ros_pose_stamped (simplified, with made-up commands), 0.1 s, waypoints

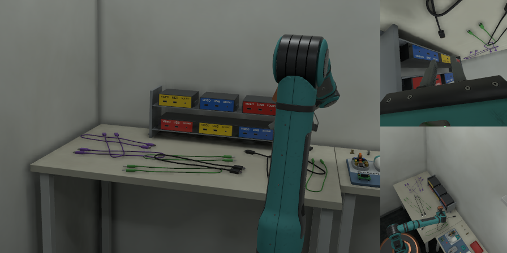R 699 57 129, 31 70 -64, -92 40 0, 30. Camera -1082 0 565, 95 20 -25, 21 -98 4
pose: {position: {x: 0.6992, y: 0.0571, z: 0.1294}, orientation: {x: -0.497, y: 0.758, z: 0.231, w: 0.355}}
gripper: {position: 0.0297}

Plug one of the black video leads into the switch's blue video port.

pose: {position: {x: 0.7068, y: 0.0690, z: 0.1094}, orientation: {x: -0.496, y: 0.758, z: 0.232, w: 0.354}}
